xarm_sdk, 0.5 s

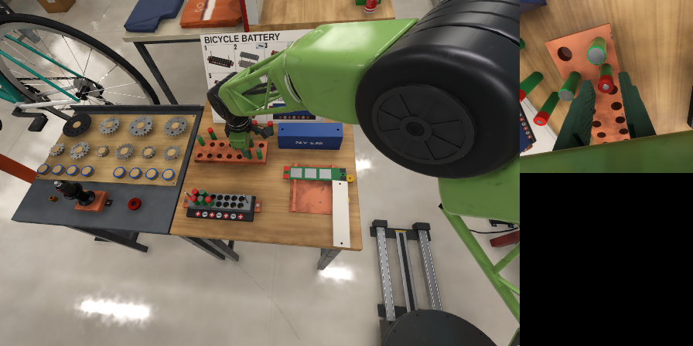R 997 5 62, 0 0 -100, -64 77 0, 30. Camera 595 225 727, 41 -25 -88, -69 -71 -12
arm.set_servo_cartesian([996.7, 4.5, 61.7, -179.8, -0.1, -140.2])
arm.set_gripper_position(247)

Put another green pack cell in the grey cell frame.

arm.set_servo_cartesian([996.8, 4.5, 60.0, -179.8, 0.0, -140.2])
arm.set_gripper_position(94)
